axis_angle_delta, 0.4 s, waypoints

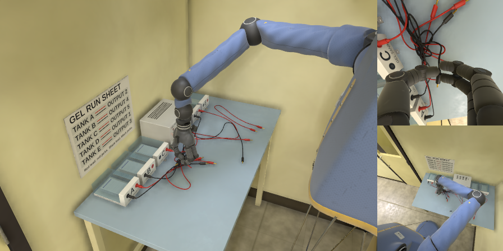R 727 -82 91, 1 4 -100, -97 23 0, 0, tips 0 -14 159, 15 7 159, -15 11 160. Base. Camera 136 843 1016, 43 -71 -55, -86 -51 -2

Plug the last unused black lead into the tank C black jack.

position: 2.6 -0.2 -0.4; rotation: 0.03 -0.01 -1.00 29.9; gripper: 0.0; thumb: 0.0 0.6 -0.4; index: 0.0 -0.1 -0.1; middle: 0.0 -0.5 -0.2
base: 0.0 0.0 0.0
